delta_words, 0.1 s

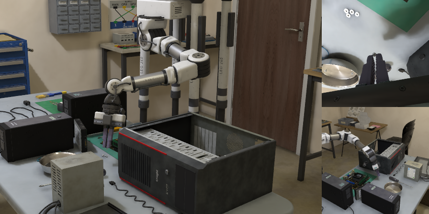R -198 652 1706, -11 95 -31, 98 5 -20, 5. Base. Camera 731, 0 28 96, 100 -1 0

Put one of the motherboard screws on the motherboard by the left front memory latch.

R right 46 down 13 away 25 tipaway 7 cw 4 tipright 4 open 1
